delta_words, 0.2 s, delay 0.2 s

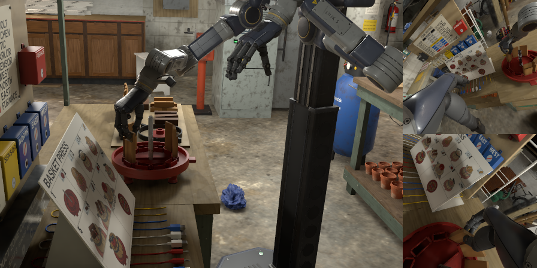R -200 465 1282, -1 100 1, -76 0 -64, 7, tips 15 35 125, 24 57 126, 6 57 125, -10 43 56, -22 42 51. L 135 237 1151, 0 100 0, 90 0 43, 96, tips 15 12 123, 21 -106 124, 4 -106 125, -13 -107 122, -28 -104 102. Base. Camera 621, 1 34 94, 100 -4 0

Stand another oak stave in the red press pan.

R down 1 near 1 open 13t500493500i500509500m500508500r500499502l500499502 L right 0 tipaway 0 B500500500
